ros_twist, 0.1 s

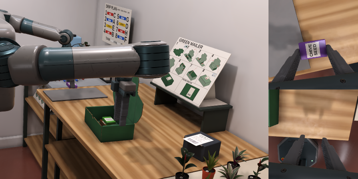R 508 -176 174, 0 0 -100, -8 -100 0, 46. L 556 493 113, 17 -1 -99, -9 -100 -1, 68. Base. Camera -158 -1354 721, 50 82 -29, 87 -49 11

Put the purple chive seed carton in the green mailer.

right_twist: {linear: {x: 0.000, y: 0.000, z: 0.000}, angular: {x: 0.00, y: 0.00, z: 0.00}}
right_gripper: {position: 0.046}
left_twist: {linear: {x: 0.084, y: -0.217, z: 0.025}, angular: {x: 0.00, y: 0.00, z: 0.00}}
left_gripper: {position: 0.063}
cmd_vel: {linear: {x: 0.000, y: 0.000}, angular: {z: 0.00}}
